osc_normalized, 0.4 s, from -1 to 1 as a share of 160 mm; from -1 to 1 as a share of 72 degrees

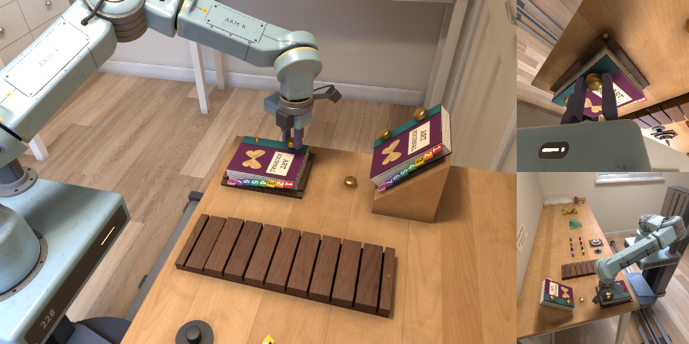R 491 418 59, 0 1 -100, 86 -52 0, 23. Base. Camera 653 -278 611, -26 70 -66, 95 29 -6

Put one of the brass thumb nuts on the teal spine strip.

[-0.043, -0.037, -0.002, -0.008, 0.003, -0.610, 1.00, 0.000, 0.000, 0.000]
